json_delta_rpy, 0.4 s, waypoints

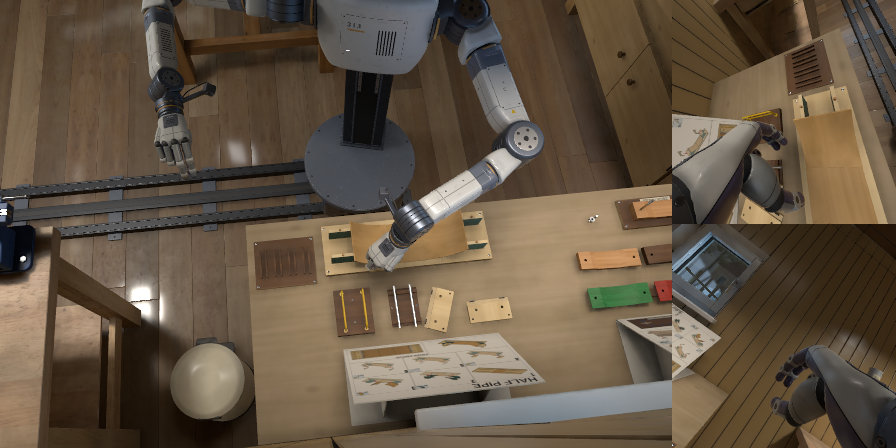R 538 -381 332, 73 29 -61, 57 22 79, 22, tips 15 28 124, 24 65 125, 6 65 125, -10 40 66, -22 39 59. L 604 113 133, -23 26 -94, -61 71 35, 72, tips 15 -3 124, 23 -90 125, 6 -90 125, -10 -40 66, -22 -39 59. Base. Camera 1064 22 1528, -35 -4 -94, -13 99 1

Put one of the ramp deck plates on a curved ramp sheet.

{"right": {"position": {"x": 0.2, "y": -0.2, "z": -0.5}, "rotation": {"roll": 0.0, "pitch": 0.1, "yaw": 0.0}, "thumb": {"thumb_x": -0.4, "thumb_y": 0.0, "thumb_z": 0.0}, "ring": {"ring_x": 0.0, "ring_y": 0.1, "ring_z": 0.1}, "little": {"little_x": 0.5, "little_y": 0.3, "little_z": 0.1}}, "left": {"position": {"x": 37.1, "y": 122.6, "z": -25.3}, "rotation": {"roll": -5.9, "pitch": -5.4, "yaw": 25.5}, "grip": 0.74, "thumb": {"thumb_x": 0.1, "thumb_y": -0.4, "thumb_z": -0.1}, "index": {"index_x": -0.1, "index_y": 0.1, "index_z": -0.1}, "middle": {"middle_x": 0.0, "middle_y": -0.2, "middle_z": 0.0}, "ring": {"ring_x": -0.1, "ring_y": 0.0, "ring_z": -0.7}, "little": {"little_x": 0.3, "little_y": 0.0, "little_z": 0.1}}}
